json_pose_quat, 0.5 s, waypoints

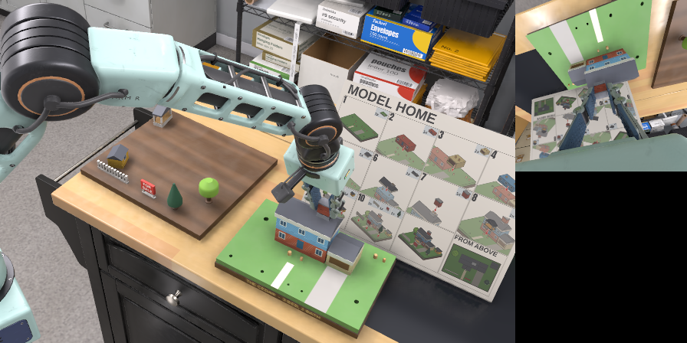R 605 -196 162, 37 14 -92, -37 93 -1, 26. Base. Camera 53 -676 865, 47 58 -66, 81 -59 6
{"arm": {"position": [0.605, -0.196, 0.162], "rotation": [0.199, -0.186, 0.962, 0.035], "gripper": 0.026}, "base": [0.000, 0.000, 0.000]}

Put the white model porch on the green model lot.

{"arm": {"position": [0.606, -0.196, 0.162], "gripper": 0.042}}
